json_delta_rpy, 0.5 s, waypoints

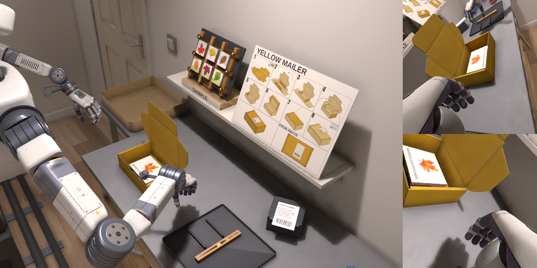R 475 -290 921, 2 0 -100, 79 62 2, 43, tips 15 16 124, 21 74 126, 4 74 125, -12 76 122, -27 76 109. L 389 291 988, 5 -8 -100, -47 88 -9, 50, tips 15 -14 124, 21 -79 126, 4 -79 125, -12 -80 122, -27 -82 109. Base. Camera -53 -1118 1899, 49 65 -58, 79 -61 -1

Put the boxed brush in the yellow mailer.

{"right": {"position": {"x": 4.3, "y": -132.4, "z": -12.1}, "rotation": {"roll": -0.4, "pitch": 0.9, "yaw": 34.9}, "grip": 0.39, "thumb": {"thumb_x": 0.0, "thumb_y": 4.0, "thumb_z": -0.4}, "index": {"index_x": 0.0, "index_y": -0.9, "index_z": -0.5}, "middle": {"middle_x": -0.1, "middle_y": -0.4, "middle_z": 0.0}, "ring": {"ring_x": 0.0, "ring_y": -1.8, "ring_z": 0.0}, "little": {"little_x": 0.1, "little_y": -0.1, "little_z": 0.0}}, "left": {"thumb": {"thumb_x": 0.1, "thumb_y": 0.3, "thumb_z": 0.0}, "index": {"index_x": 0.0, "index_y": 0.2, "index_z": 0.0}, "middle": {"middle_x": 0.2, "middle_y": -0.5, "middle_z": 0.6}, "ring": {"ring_x": 0.0, "ring_y": -0.1, "ring_z": -0.3}, "little": {"little_x": 0.0, "little_y": -0.2, "little_z": -0.2}}}
